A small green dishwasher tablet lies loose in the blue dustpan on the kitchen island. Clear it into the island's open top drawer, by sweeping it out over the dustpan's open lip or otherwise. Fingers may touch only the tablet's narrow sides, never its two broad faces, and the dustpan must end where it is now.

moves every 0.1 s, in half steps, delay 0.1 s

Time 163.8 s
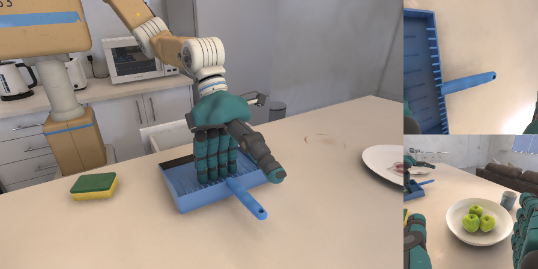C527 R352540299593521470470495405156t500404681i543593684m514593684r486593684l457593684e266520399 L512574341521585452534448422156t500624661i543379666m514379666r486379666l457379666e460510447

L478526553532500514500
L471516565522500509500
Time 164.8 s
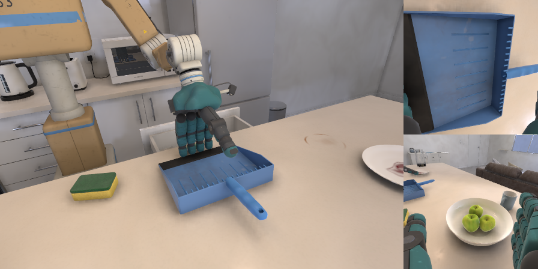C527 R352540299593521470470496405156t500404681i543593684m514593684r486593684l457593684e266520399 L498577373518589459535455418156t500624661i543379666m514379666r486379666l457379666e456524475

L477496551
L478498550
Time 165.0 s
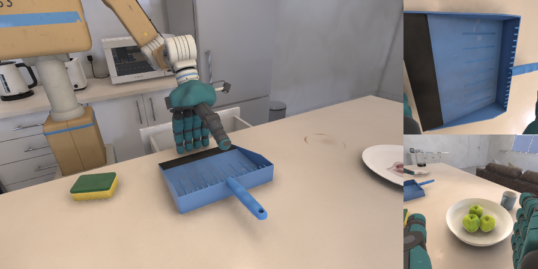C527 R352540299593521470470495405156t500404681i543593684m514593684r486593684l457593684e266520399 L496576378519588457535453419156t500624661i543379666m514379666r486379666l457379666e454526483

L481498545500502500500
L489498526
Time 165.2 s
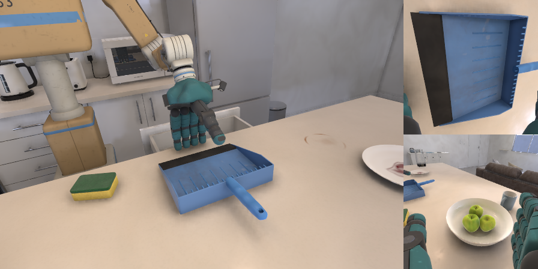C527 R352540299593521470470495405156t500404681i543593684m514593684r486593684l457593684e266520399 L494576383519588457535453419156t500624661i543379666m514379666r486379666l457379666e453527489

L495498510500500500500
hold
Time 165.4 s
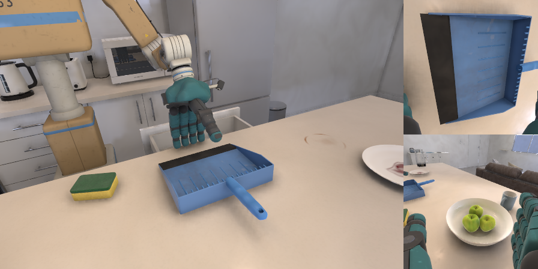C527 R352540299593521470470495405156t500404681i543593684m514593684r486593684l457593684e266520398 L493576386519588457535453419156t500624661i543379666m514379666r486379666l457379666e452527492

hold
L490476509497500500500
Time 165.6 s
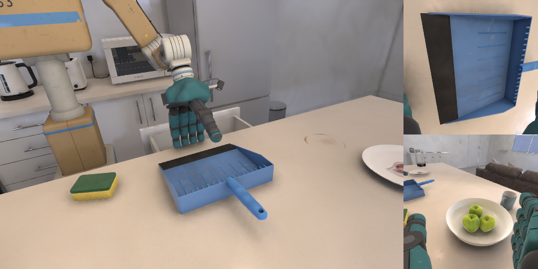C527 R352540299593521470470495405156t500404681i543593684m514593684r486593684l457593684e267520398 L493576385519588457535453419156t500624661i543379666m514379666r486379666l457379666e452528492

L478454518496500498500
L468436527493500495500
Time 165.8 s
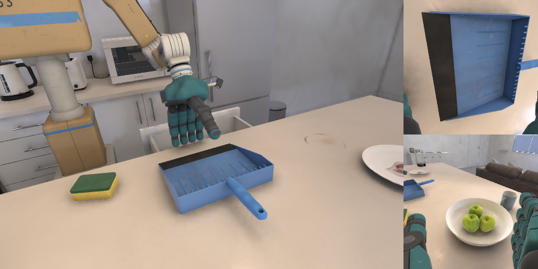C527 R353540299593521470470496405156t500404681i543593684m514593684r486593684l457593684e267520398 L492573386519588456535452420156t500624661i543379666m514379666r486379666l457379666e452527493

L461430531492500497500
L453428535489502497500
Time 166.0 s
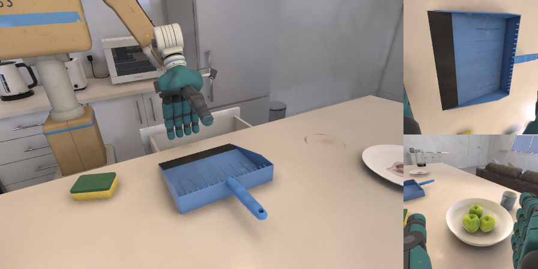C527 R352540299593521470470495405156t500404681i543593684m514593684r486593684l457593684e266520399 L488566389521586453534449421156t500624661i543379666m514379666r486379666l457379666e452527498

L450432535489502497500
L456448532492500497500
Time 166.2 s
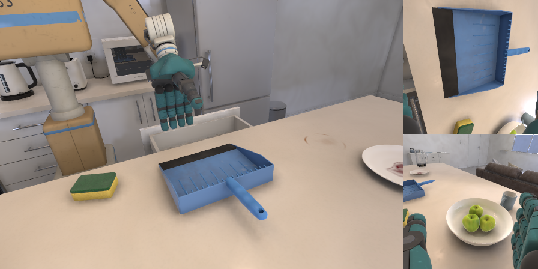C527 R352540299593521470470495405156t500404681i543593684m514593684r486593684l457593684e266520399 L483559393522584450533445423156t500624661i543379666m514379666r486379666l457379666e452527503

L466464526493500498500
L481482515496502498500
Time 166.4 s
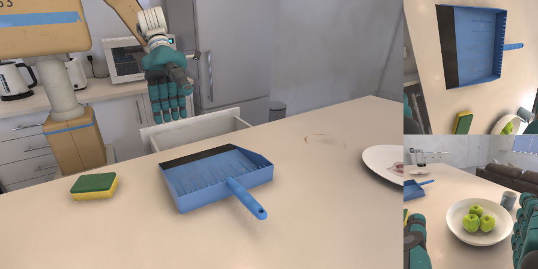C527 R352540299593521470470495405156t500404681i543593684m514593684r486593684l457593684e267520398 L478553396523582447533442425156t500624661i543379666m514379666r486379666l457379666e450527508

hold
L500498503
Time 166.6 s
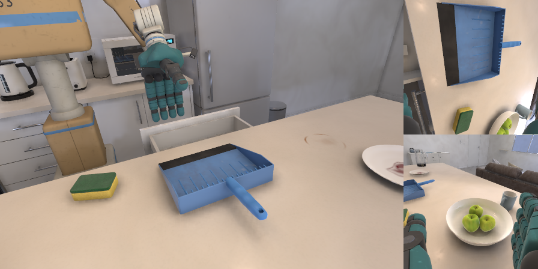C527 R352540299593521470470495405156t500404681i543593684m514593684r486593684l457593684e267520398 L477552397523581446532441426156t500624661i543379666m514379666r486379666l457379666e449527510

hold
L500496503
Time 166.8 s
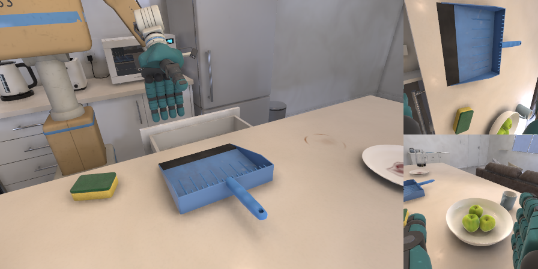C527 R352540299593521470470495405156t500404681i543593684m514593684r486593684l457593684e267520398 L477552397523581446532441425156t500624661i543379666m514379666r486379666l457379666e449527510

hold
hold
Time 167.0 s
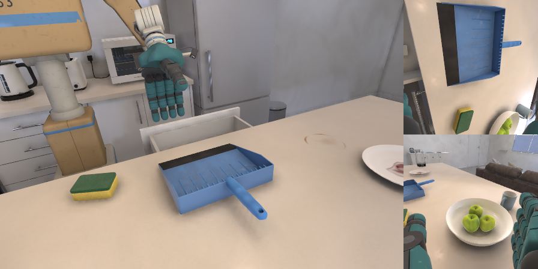C527 R352540299593521470470495405156t500404681i543593684m514593684r486593684l457593684e267520398 L477552397523581446532441425156t500624661i543379666m514379666r486379666l457379666e449527510

hold
hold
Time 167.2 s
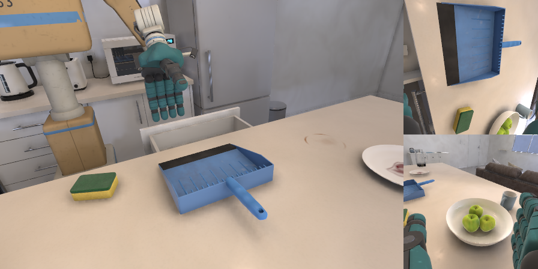C527 R352540299593521470470495405156t500404681i543593684m514593684r486593684l457593684e267520398 L477552397523581446532441425156t500624661i543379666m514379666r486379666l457379666e449527510

hold
hold
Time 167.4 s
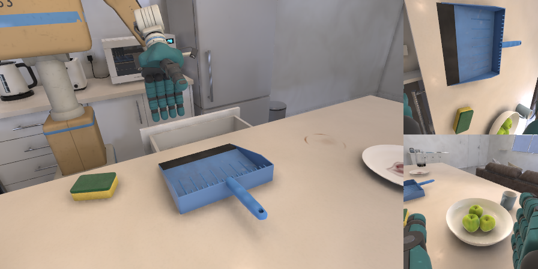C527 R352540299593521470470495405156t500404681i543593684m514593684r486593684l457593684e267520398 L477552397523581446532441425156t500624661i543379666m514379666r486379666l457379666e449527510

hold
hold
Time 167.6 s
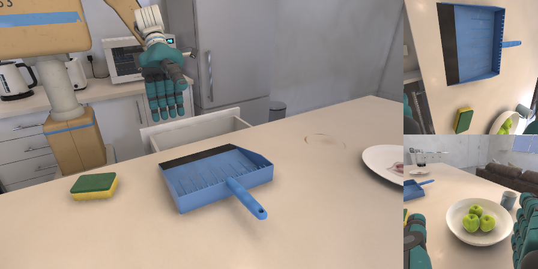C527 R352540299593521470470495405156t500404681i543593684m514593684r486593684l457593684e267520398 L477552397523581446532441425156t500624661i543379666m514379666r486379666l457379666e449527510

done
